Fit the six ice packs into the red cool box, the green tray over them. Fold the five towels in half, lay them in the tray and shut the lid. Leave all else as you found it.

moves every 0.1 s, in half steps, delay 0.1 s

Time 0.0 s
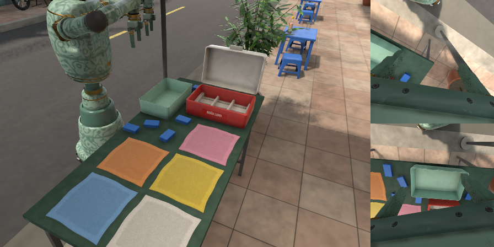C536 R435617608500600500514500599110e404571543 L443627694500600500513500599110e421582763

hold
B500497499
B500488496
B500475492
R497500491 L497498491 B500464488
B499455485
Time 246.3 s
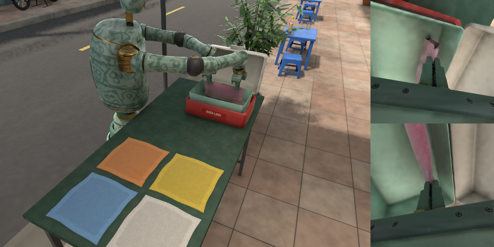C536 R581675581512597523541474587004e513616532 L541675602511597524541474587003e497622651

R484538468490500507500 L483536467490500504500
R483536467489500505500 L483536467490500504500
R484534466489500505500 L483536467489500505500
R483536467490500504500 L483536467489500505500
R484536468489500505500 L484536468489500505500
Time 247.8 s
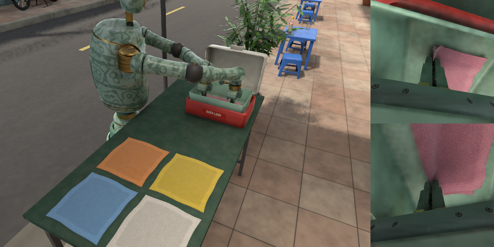C536 R573696563500600500543500590004e512623528 L532696584500600500543500590003e493638644

R499500501500500500520 L499498501500500500521
hold
hold
hold
R499498499
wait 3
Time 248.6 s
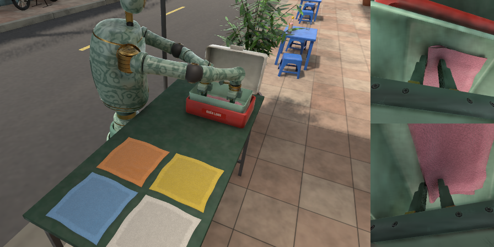C536 R572696563500600500543500590024e512623528 L532696584500600500543500590024e493638645

R500484503 L499484501
R500466503 L500468503
R498450504 L500452506
R497440506 L498440507
R498430507 L498430507
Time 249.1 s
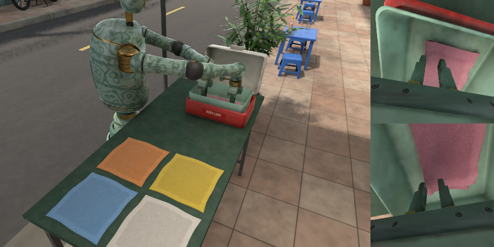C536 R573689564500600500543500590024e513619527 L532689585500600500543500590024e494635646

R497424508 L497424508
R494426508 L495426510
R494432508 L494432508
R496442507 L496442507
R496448507 L497448506
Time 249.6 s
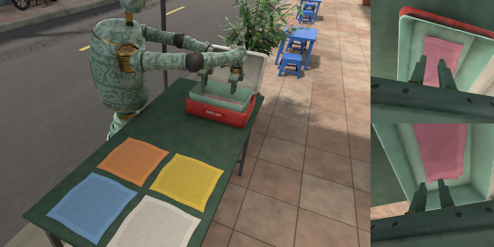C536 R572670566500600500543500590024e512609526 L532670587500600500543500590024e497624650

R497458506 L497458506
R497466506 L497466503
R497480503 L499480501
hold
hold
